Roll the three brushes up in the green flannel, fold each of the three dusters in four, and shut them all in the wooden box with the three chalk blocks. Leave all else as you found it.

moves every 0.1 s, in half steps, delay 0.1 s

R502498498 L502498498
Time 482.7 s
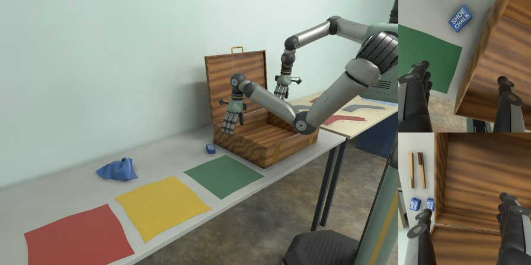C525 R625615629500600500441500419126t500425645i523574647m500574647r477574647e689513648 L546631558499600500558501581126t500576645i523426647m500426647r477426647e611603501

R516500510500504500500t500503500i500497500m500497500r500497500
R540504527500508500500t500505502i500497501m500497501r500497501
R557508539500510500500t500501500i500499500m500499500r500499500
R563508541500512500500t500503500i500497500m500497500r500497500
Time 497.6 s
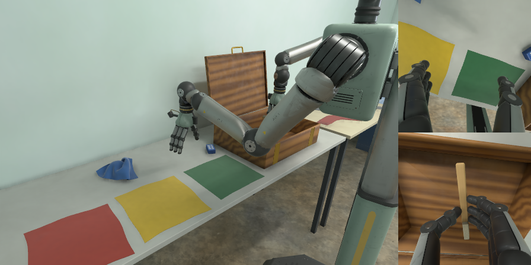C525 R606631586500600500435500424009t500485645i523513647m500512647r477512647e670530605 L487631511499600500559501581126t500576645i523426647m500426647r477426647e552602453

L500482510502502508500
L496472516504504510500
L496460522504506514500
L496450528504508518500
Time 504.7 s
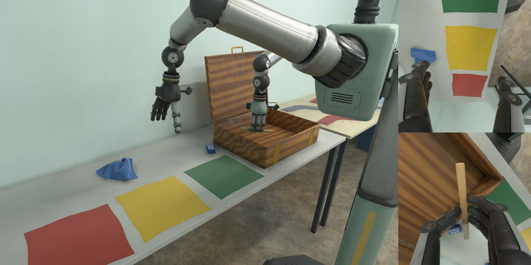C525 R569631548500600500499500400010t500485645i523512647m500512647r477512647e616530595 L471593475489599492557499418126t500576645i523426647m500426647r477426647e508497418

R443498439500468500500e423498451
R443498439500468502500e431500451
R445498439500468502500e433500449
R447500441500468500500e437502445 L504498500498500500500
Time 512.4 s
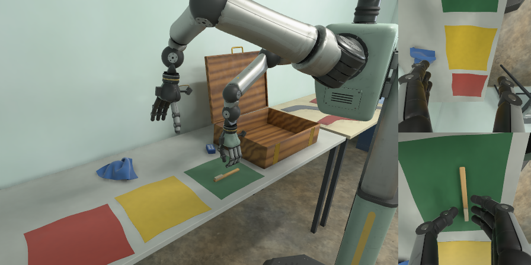C525 R535652511500600500563500422024t500478645i523520646m500520646r477520647e581544555 L471593475489599491557499418126t500576645i523426647m500426647r477426647e508497419

R518422516500508500500t500498500m500502500r500502500
R522428522500508498500t500497500i500502500m500503500r500503500e516452534
R530438532500508498500m500502500
R541452543500514498500
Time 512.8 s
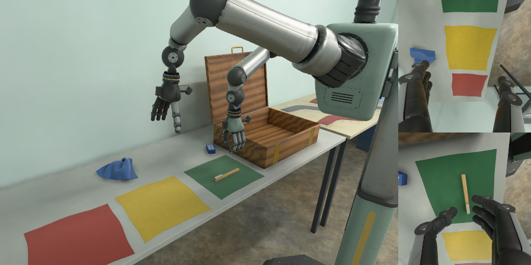C525 R540635517500600500557500418030t500476645i523523646m500523647r477523647e585532566 L471593475489599491557499418126t500576645i523426647m500426647r477426647e508496419

R553466555500520500500
R563476567500522500500
R573486575500522498500
R577492577500524500500e573492571 Le500502506
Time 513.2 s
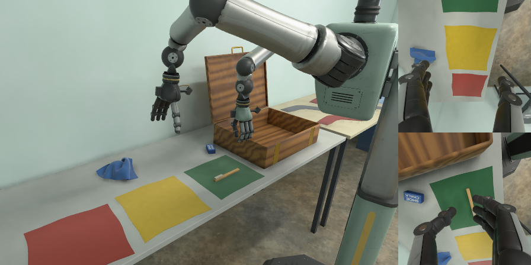C525 R550630528500600500546500411031t500475645i523523646m500524647r477524647e593530577 L471593475489599491557498418126t500576645i523426647m500426647r477426647e508496419

R577494579500524500500e581492569
R577494579500524498500e585496563
R577494579500524498500e591494559
R579496581500524500500e599492553
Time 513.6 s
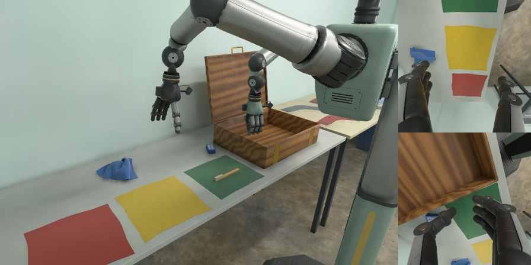C525 R569628548500600500527500404031t500475645i523523646m500524647r477524647e616528595 L471593475489599491557499418126t500576645i523426647m500426647r477426647e508496418

R579496581500524500500
R577494581500524500500
R577494579500524498500
R577494579500524498500
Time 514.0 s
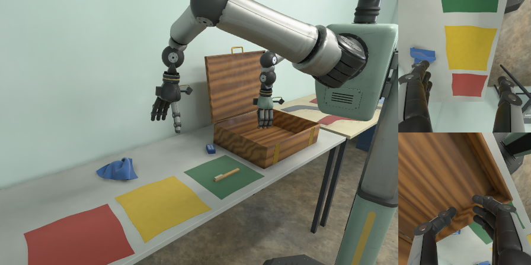C525 R583628563500600500511500401031t500475645i523523646m500524647r477524647e634527602 L472593475489599491557498418126t500576645i523426647m500426647r477426647e508497418

R577496579500522500500
R577496581502522500500e610494506
R575496577502524500500
R575498577500524500500
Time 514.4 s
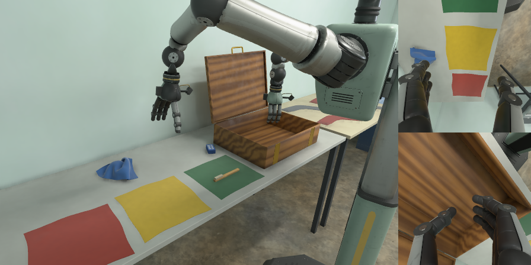C525 R600627581500600500494500400031t500475645i523523646m500524647r477524647e660527605 L472593475489599491557498418126t500576645i523426647m500426647r477426647e508497418

R577500577500524500500
R575500579502522498500
R575500579502522498500
R575500579500524500500
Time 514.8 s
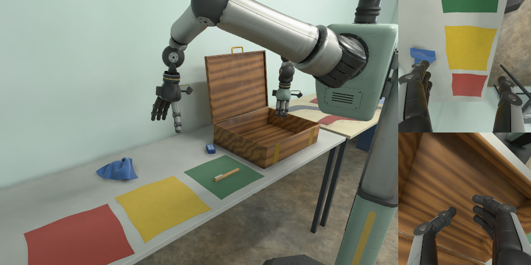C525 R619627600500600500474500403031t500475645i523523646m500524647r477524647e686529601 L472593475489599491557499418126t500576645i523426647m500426647r477426647e508497419

R575500579500524500500
R577502579502524500500
R577502577502524500500
R577500577502522500500
